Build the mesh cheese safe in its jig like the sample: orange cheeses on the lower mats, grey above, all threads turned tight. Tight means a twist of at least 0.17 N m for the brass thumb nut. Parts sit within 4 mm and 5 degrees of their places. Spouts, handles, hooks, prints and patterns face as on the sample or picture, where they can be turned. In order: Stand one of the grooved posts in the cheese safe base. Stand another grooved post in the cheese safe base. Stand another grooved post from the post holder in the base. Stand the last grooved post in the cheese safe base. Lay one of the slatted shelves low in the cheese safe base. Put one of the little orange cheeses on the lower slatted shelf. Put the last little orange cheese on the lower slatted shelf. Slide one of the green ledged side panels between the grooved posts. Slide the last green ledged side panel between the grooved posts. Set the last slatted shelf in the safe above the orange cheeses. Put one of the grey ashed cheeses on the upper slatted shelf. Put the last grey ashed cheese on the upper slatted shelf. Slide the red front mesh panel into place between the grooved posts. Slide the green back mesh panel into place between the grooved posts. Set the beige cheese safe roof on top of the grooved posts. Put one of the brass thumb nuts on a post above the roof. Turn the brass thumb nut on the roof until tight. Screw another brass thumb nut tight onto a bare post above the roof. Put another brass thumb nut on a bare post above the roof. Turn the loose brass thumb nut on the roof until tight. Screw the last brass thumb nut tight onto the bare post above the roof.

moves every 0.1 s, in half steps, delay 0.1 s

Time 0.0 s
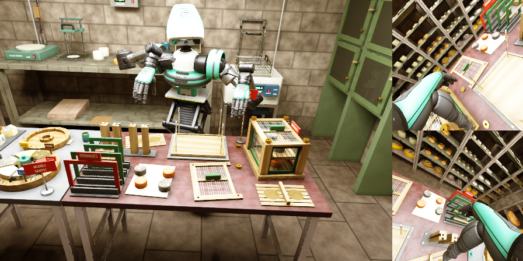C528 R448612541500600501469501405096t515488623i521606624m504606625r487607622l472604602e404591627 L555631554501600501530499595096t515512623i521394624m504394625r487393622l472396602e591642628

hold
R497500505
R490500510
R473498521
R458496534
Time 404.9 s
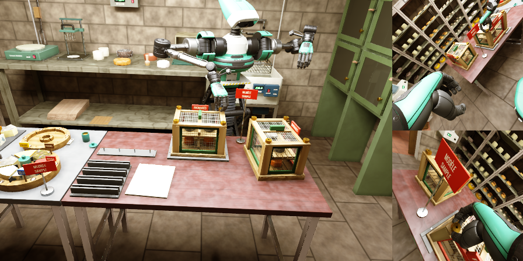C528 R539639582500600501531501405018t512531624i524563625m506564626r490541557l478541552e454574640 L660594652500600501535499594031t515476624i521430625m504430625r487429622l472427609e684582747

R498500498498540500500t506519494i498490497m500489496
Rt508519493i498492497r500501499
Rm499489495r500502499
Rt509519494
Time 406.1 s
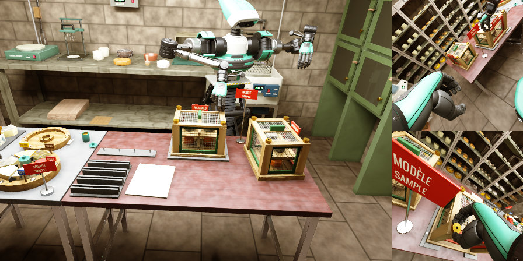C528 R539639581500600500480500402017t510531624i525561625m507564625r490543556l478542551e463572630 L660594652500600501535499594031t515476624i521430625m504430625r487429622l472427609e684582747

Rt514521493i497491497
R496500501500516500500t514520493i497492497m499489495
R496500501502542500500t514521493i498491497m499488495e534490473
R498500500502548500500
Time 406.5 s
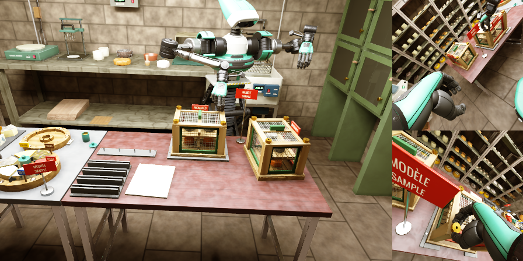C528 R539639582501600500468500405018t513530624i524562625m507564625r490543556l478542551e466572628 L660594652500600501535499594031t515476624i521430625m504430625r487429622l472427609e684582747

R498498500500530502500t513523492i497489497m499487495
R496500501500512500500t513524491i497489496
R496500501i497490496
Rt506522492i498491497
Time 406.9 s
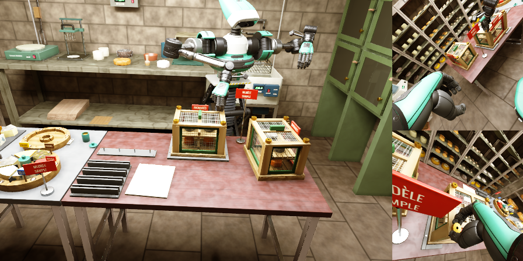C528 R539639581500600500456500410017t519531624i524561625m507565626r490543556l478542551e469571626 L661594652500600501535499594031t515476624i521430625m504430625r487429622l472427609e684582747

Rt504517495i498494498m499489496
Rt501506499i499498500m499496499
Rt500499500i500501500m500501500
Rt501499500m500501500
Rt501499500i500502500m500502500
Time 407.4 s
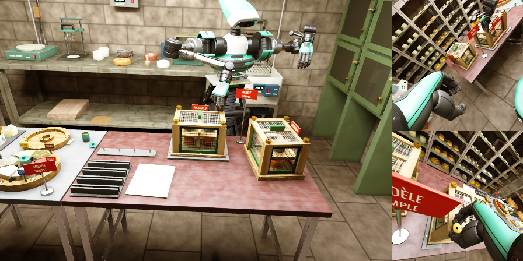C528 R539639581500600500456500410021t518529624i524563625m507566626r490543556l478542551e469571626 L661594652500600501535499594031t515476624i521430625m504430625r487429622l472427609e684582747

Rt501498500i500502500m500502500
Rt499495500i499506500m500505500r500499501l500499501
Rt497493500i499507500r500499502l500499504
Rt497496500r500498506l500499503
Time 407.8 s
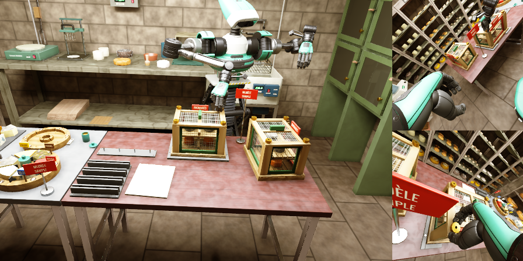C528 R538639582500600500455500411031t518524625i524569625m507571626r490542557l478541553e469571626 L660594652500600501535499594031t515476624i521430625m504430625r487429622l472427609e684582747

Rt497498500r500499504l501499505
Rt498500500m499500499r500497504l501499504
Rr500499505l501499504
hold
